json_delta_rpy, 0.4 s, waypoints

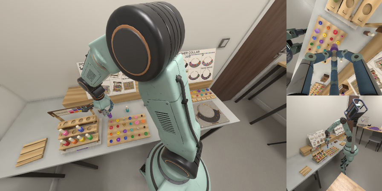R 419 103 1033, 0 -1 -100, 86 -50 1, 12, tips 0 -14 145, 12 7 145, -12 7 145. Base. Head -43 49. Camera 27 157 1557, 48 -45 -75, -68 -73 0

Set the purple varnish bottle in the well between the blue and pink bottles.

{"arm": {"position": {"x": 67.3, "y": 128.0, "z": 30.4}, "rotation": {"roll": 0.5, "pitch": -0.3, "yaw": 1.9}, "grip": 0.00, "thumb": {"thumb_x": 0.0, "thumb_y": 6.1, "thumb_z": -3.0}, "index": {"index_x": -8.5, "index_y": -5.0, "index_z": -4.7}, "middle": {"middle_x": 7.7, "middle_y": -4.5, "middle_z": -4.0}}, "base": {"forward": 0.0, "left": 0.2, "turn_left": 0.0}, "head": {"pan": 0.1, "tilt": 0.0}}
